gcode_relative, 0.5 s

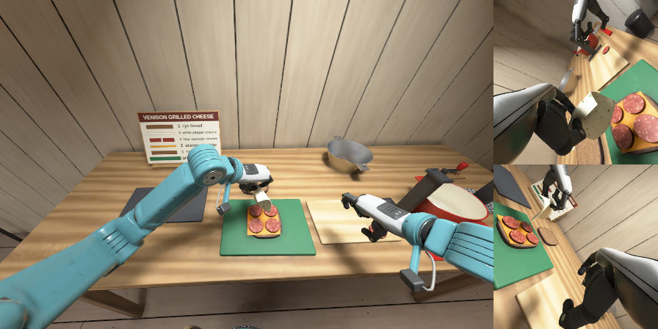R 413 -241 152, 32 0 -95, 82 50 28, 34, tips 15 13 110, 15 81 111, 6 44 74. L 482 27 158, 33 -2 -94, -47 87 -18, 0, tips 18 -39 105, 20 -56 108, 6 -45 63. Base. Camera 138 12 553, 75 10 -66, 14 -99 0

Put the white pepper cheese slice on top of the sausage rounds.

T1 G91 G1 X0.0 Y0.0 Z0.0 A0.0 B0.0 C0.0 S34.0
T2 G91 G1 X-11.5 Y-76.3 Z-11.6 A-1.0 B-0.5 C-18.7 S0.1
T2 M100 (thumb) 0.6 -3.7 -1.7
T2 M100 (index) 0.5 3.2 -1.6
